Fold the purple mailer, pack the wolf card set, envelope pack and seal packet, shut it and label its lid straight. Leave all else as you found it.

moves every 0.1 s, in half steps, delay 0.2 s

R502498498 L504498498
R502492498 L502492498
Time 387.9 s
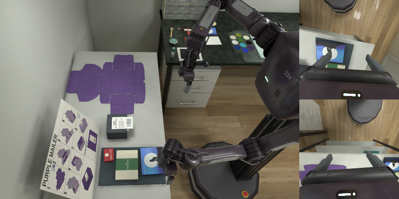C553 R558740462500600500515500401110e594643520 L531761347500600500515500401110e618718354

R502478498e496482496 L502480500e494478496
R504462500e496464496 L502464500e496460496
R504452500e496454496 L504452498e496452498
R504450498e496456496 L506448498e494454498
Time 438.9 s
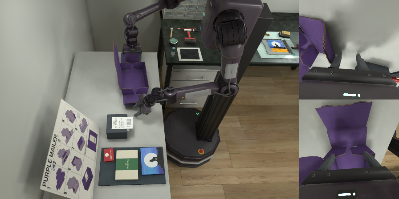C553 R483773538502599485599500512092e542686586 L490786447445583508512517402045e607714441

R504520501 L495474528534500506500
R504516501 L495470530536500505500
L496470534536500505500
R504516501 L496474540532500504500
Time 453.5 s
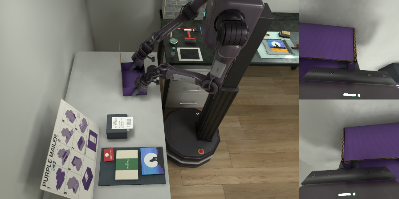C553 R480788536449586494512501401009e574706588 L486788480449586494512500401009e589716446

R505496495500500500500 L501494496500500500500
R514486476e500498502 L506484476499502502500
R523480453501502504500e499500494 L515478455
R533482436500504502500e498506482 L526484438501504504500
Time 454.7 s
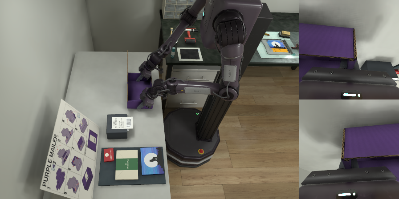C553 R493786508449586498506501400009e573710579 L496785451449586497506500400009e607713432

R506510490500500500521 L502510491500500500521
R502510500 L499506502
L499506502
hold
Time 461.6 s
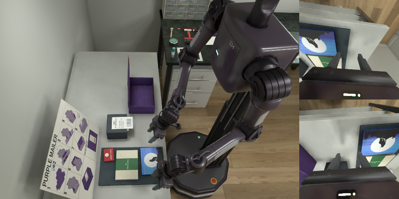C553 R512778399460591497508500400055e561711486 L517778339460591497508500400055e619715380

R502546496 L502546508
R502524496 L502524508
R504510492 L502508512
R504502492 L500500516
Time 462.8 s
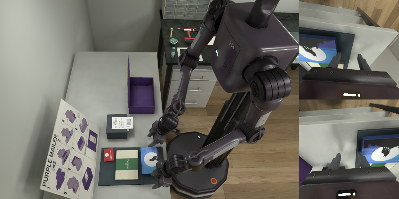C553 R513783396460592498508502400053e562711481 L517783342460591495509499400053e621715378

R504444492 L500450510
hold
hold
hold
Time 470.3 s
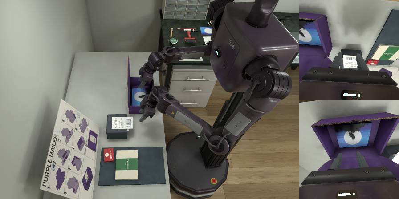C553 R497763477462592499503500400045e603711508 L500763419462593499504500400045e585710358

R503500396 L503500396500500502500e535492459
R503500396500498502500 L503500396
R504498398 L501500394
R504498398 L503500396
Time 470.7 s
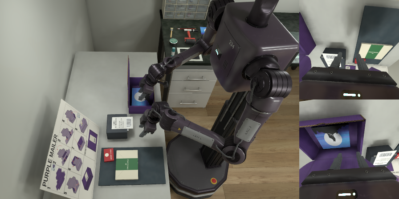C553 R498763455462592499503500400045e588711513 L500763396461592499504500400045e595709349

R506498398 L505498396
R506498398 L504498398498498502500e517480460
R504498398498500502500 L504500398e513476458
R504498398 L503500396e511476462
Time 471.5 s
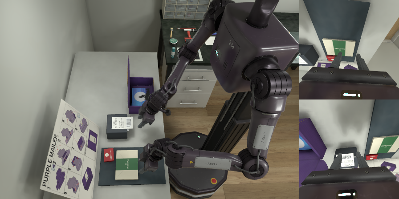C553 R498764409460592499503501400045e561711491 L501764349460592498504500400045e605702333

R457560463 L457560461
R440556487 L436556486
R456534501 L454534501
R486512504
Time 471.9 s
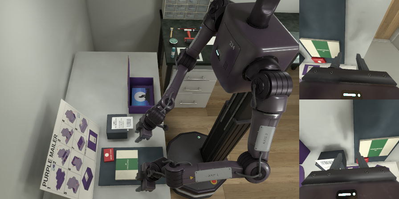C553 R493773394459591499504501400045e557708474 L496773333460591499504500400045e601700331

L504496504
hold
R502498504500500500500
R498500504
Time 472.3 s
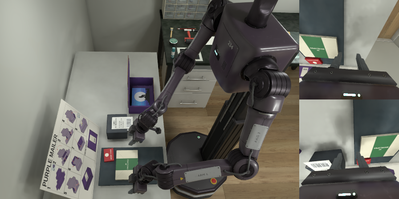C553 R487778394459591498504500400045e556707471 L490778333460591498504500400045e596701333

L496500504
R500498502 L498500506
hold
hold
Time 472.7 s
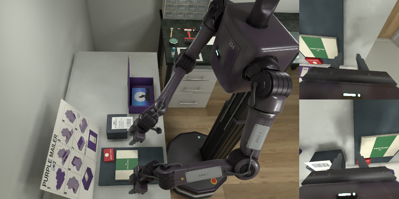C553 R487778394459591499504500400045e556707470 L490778333460591498504500400045e595701333

hold
hold
Re488496502
Re480492506
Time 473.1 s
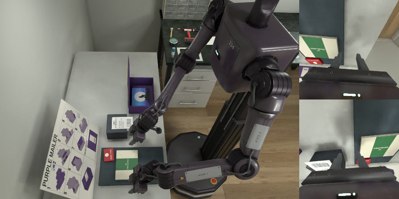C553 R487778394459591499504500400045e556707470 L490778334459591498504500400045e595701333

Re478490507
Re478488505
R504512502 L502510504
R504538498 L504536506
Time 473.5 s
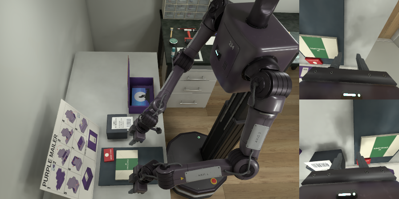C553 R487778394459591499504500400045e553706472 L490778333460591498504500400045e595701333

R504548494 L504546508
R502534494 L502534508
R502516494 L500516510
R502504492 L502504514
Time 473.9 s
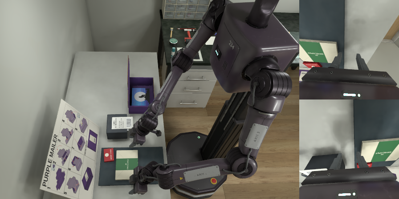C553 R488785393459591499504500400045e552704469 L490785334460592499504500400045e594702335

R504498490 L502498516
R504498490 L502498516
R504496492 L500496516
R502490492e492492494 L500490514
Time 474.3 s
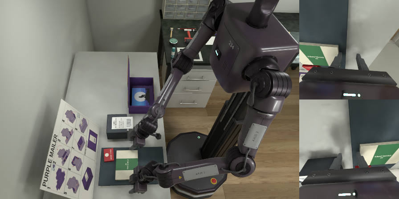C553 R488787391459591499504500400045e552703466 L490787336460591498504500400045e594703336

R506470494498498500500 L504470514502500500500
R516432494 L514436514
R534410495 L532414513
R556410495 L552414515
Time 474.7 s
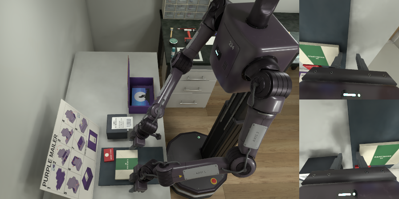C553 R488785391459591500504501400043e551703466 L490785337460591497505499400043e595703336

R556432495 L552436515
R532464493 L530468511
hold
hold
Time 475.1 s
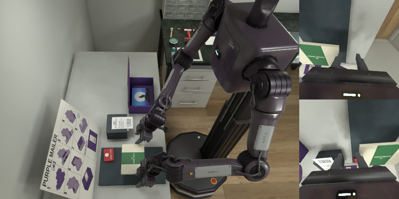C553 R497768391459591500504501400043e553706475 L499768337460591496506499400043e605701331

hold
hold
R508494494
hold
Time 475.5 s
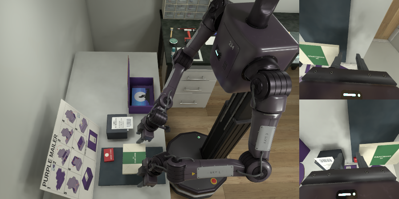C553 R497768391460591500504502400043e553707475 L500767337460592497506499400043e606700331

hold
L500500512
R504494494
R528488507 L527492527
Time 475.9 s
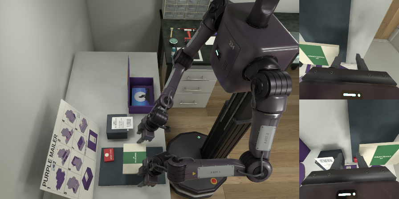C553 R498768391459591500504502400043e553707475 L500767337460591497506499400043e606700331

R563480528 L559484549
R561480557 L560484575e540498501
R536486579 L534490599
R510494592498500498500 L509496610502504498500
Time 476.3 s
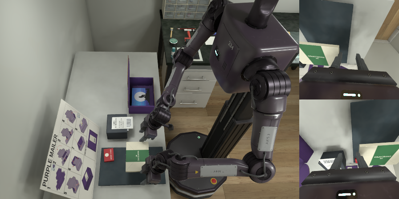C553 R503766395460591500504502400043e555708481 L505766341460592497506499400043e611700330

R498498592498500496500 L495500612
R496498592 L493500610504502498500
R500496592496498498500 L497498612
R502496592 L501498612504502498500
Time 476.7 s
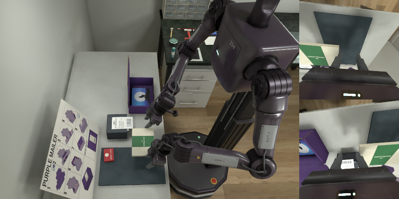C553 R507765415461592500503502400043e561710499 L509765361461592496505498400043e611703335

R502496592498498498500 L501496612
R500496594 L499498614
R498498594e567492540 L497498612502502500500
R498498592498500498500e569492530 L495498612
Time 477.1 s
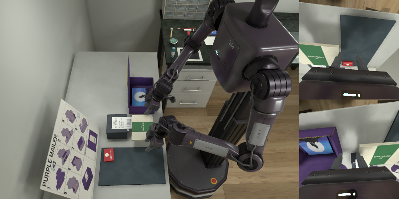C553 R506765436462593500503501400043e573710514 L508765382463593497505499400043e606708343

R498496592e574494516 L497496612504502500500
R500496590496498498500e574496504 L499496610504504498500
R500498590e570500492 L499496610
R500498592498498498500e562502483 L497496610504502500500
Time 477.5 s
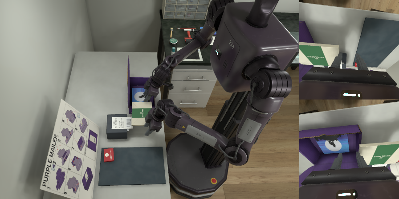C553 R505765458463593500503501400043e588707522 L507765404464593496506498400043e596710350

R500498592 L499496610
R500498592 L499496610504502500500
R500498590498500498500 L497496610
R500516580498500494500 L498514598504502496500
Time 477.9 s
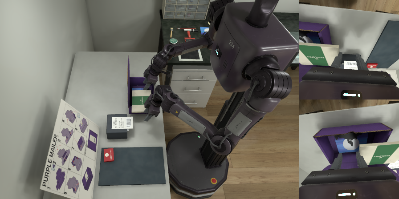C553 R504765480464593499504501400043e602707521 L506765426465594496505498400043e585711362

R502542564500500492500 L500538582506502494500
R501566536500498490500 L501564554506502490500
R502584508500498488500 L501582526504502488500e479490543
R502572492498498490500 L502568510504502492500e485490526
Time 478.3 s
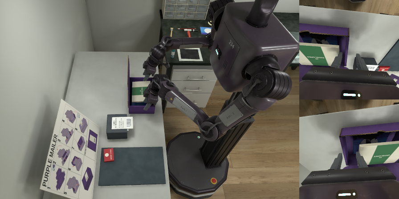C553 R504769500468595500503501400043e604707518 L505770446468595497505498400043e577710376

R504542490498498496500 L502538506
R506518490 L504516508
R506508490 L504510508
R504504496 L504504502
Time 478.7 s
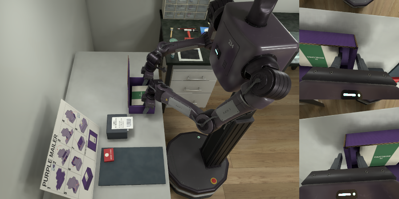C553 R503784502474597500503501400043e600707520 L505784448475597497504498400043e574708381

R502500506 L504500492
R502500508 L504498488
hold
R502498502
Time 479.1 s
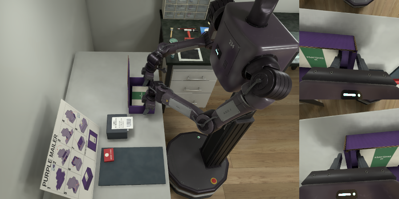C553 R504785502474597499504500400045e600707521 L505785447474597498504499400045e574708381

hold
hold
hold
R502498498
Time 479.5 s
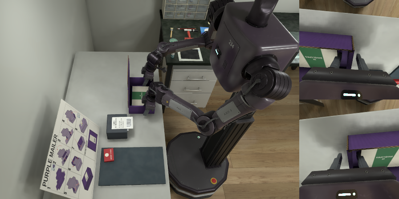C553 R504785503474597499504500400045e600707521 L505785446474597499504500400045e575709380

R502496496 L504498496
hold
hold
R502492498 L502492498
R502452498500500508500 L502454498500500508500
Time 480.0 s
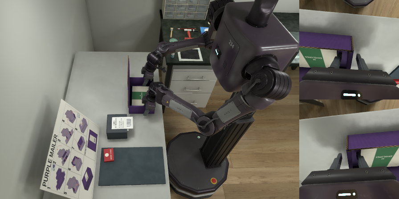C553 R503785503474597499504500400045e600707521 L505785446474597499504500400045e575709380

R502410498500500514500 L502414496500500514500
R506396492498494518500 L504400482500498516500
R508404488496484520500 L501410462498498516540
R510426482497476522500 L494444432498498512540
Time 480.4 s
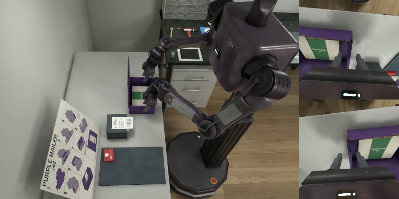C553 R503772503467595499504500400045e604706521 L505773446468595499504500400045e576709375

R507446476494472520500 L488478406498496508540
R507458474494468518500 L487496394500496508540
R509464474496466518500 L489498392500496508532e528492429
R513466474496468518500 L489498392498496506500e528488433
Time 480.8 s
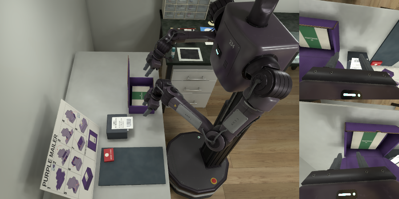C553 R505757499454588488523499403045e612702523 L504763430460591497506500400071e581710363

R513468476494470518500 L489496394498496506500
R508480484496482512500 L491496396500496506500
R504494494498494504500 L489498394500496508500
R502500498 L485500394498496506500
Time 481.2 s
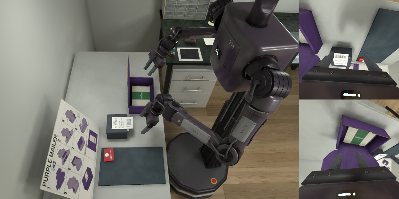C553 R507751494448581474545500411045e618697526 L501762406455589496509500400095e588707348

L478502399498496506500e517480458
L450508423500496504500e488486480
L425516448500496502500
L407520470500496502500
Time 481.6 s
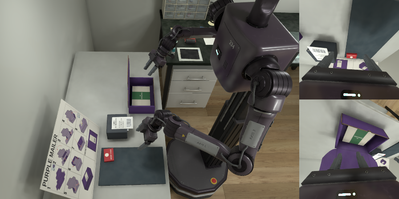C553 R507751493448581473546500411045e618697527 L496763384451587494512500401095e595703337

L404524482
L402524488498498500500
L406528488498496500500
L422544490
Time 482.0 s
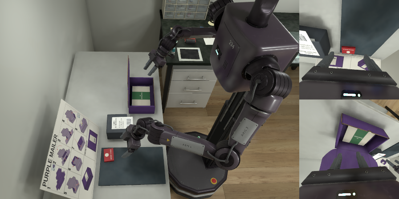C553 R507751493448581473546500411045e619697527 L475768378451587493514500401095e583703342

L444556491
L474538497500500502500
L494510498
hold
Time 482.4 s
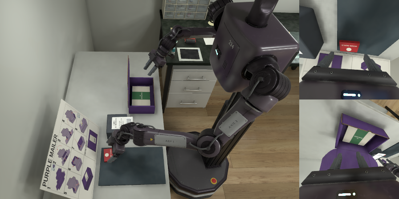C553 R507751494448581473545500411045e619697527 L459778376451587492516500401095e567700352

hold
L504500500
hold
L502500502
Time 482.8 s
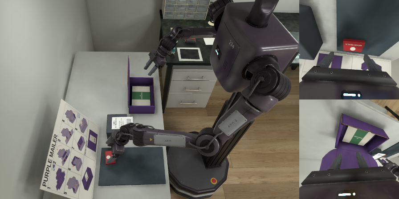C553 R507750493448581473545500411045e619697527 L459778376451587492516500401095e566699353

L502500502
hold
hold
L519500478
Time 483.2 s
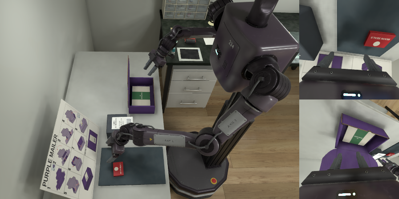C553 R507751494448581473545500411045e619697527 L459779376451587492516500401095e566700353

L535500457500502500500
L541500447e533500455
L539500449502502500500
L539500451502502500500
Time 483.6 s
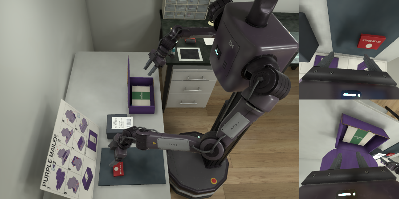C553 R507751494448581473546500411045e619697527 L464779370451587492515499401095e570700349

L537504453500504500500
L529522465
L518540480
L508536492
